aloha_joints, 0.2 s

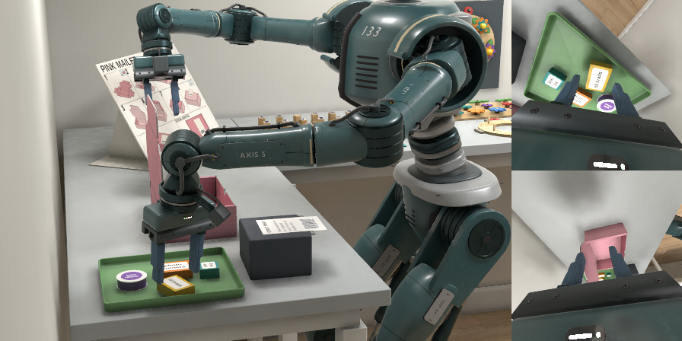R joints 93 48 -84 89 108 -84 -49, 508 -193 1001, 0 38 -93, -100 1 1, 44. L joints 71 47 -73 65 85 -81 -51, 572 349 846, 7 -15 -99, 92 40 0, 60. Torso joints 361. Base. Camera 753 1653 1384, -23 -93 -27, -97 24 -2
[1.247, 0.825, -1.282, 1.129, 1.483, -1.414, -0.897, 0.54, 1.618, 0.845, -1.458, 1.546, 1.893, -1.471, -0.849, 0.40, 0.361, 0.000, 0.000, 0.000]

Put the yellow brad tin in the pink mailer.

[1.208, 0.808, -1.280, 1.092, 1.479, -1.370, -0.916, 0.54, 1.617, 0.846, -1.458, 1.547, 1.893, -1.471, -0.849, 0.40, 0.361, 0.000, 0.000, 0.000]
